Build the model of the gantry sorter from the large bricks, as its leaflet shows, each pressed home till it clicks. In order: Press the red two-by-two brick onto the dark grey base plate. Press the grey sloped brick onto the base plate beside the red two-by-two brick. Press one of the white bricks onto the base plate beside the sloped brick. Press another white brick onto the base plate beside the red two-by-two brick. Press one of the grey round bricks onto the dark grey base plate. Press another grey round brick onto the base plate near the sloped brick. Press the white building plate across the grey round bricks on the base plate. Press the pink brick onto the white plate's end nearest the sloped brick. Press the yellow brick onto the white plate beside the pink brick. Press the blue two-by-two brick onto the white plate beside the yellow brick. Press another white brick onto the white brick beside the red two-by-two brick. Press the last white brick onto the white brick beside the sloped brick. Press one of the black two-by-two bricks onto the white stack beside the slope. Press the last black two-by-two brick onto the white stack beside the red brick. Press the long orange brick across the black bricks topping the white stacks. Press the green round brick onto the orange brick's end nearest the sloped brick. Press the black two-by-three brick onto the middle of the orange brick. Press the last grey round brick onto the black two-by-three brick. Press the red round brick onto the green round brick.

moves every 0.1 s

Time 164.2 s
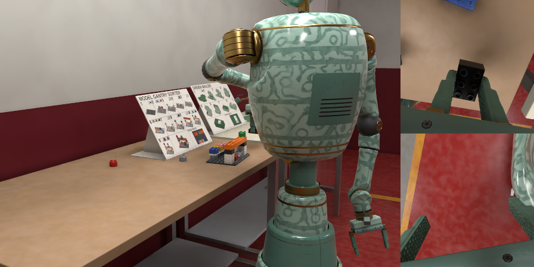C511 R668698629521596480402521497110e666574651 L564591724500600501559499580030e513520676

L484464469499532500500
L481472462498533500500
L478481457498533500500
L477488454499533500500
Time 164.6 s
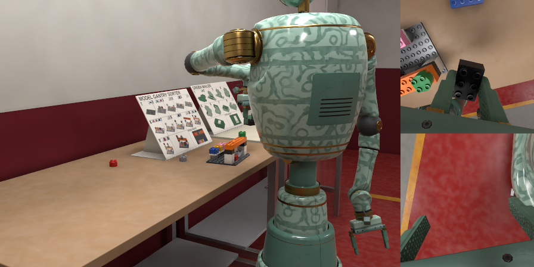C511 R668698629521596480402521497110e666574651 L556581710500600501587500549030e496513671

L476494453499533500500
L476498453498533500500
L476500453499532500500
L477500454499532500500
